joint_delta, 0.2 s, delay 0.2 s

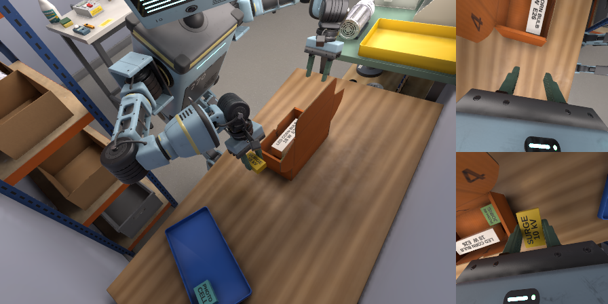R joints 127 52 -89 117 82 -90 77, 508 -237 118, 21 -4 -98, -21 -98 0, 39. L joints 129 46 -85 102 108 -81 -37, 518 158 168, -1 -36 -93, -100 6 -1, 50. Torso joints 315. Base. Camera 828 -565 776, -50 38 -78, 77 60 -20

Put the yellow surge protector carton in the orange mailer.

R499318499394499501540498 L500500500500500500500500 T499 B500500500
